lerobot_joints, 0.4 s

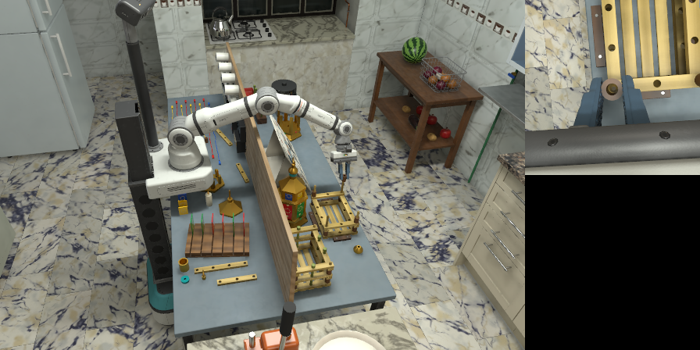R joints 12 63 56 -31 61 -83, 751 -251 169, -4 -45 -89, -100 8 1, 19. Torso joints 600. Base. Camera 11 -1532 1369, 20 74 -64, 97 -26 0
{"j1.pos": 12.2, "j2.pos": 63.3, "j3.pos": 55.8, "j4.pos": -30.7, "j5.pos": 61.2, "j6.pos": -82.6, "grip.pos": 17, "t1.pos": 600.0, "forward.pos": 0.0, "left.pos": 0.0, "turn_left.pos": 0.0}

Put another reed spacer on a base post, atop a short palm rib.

{"j1.pos": 12.1, "j2.pos": 64.2, "j3.pos": 55.8, "j4.pos": -30.9, "j5.pos": 60.5, "j6.pos": -82.1, "grip.pos": 10, "t1.pos": 600.1, "forward.pos": 0.0, "left.pos": -0.1, "turn_left.pos": 0.0}
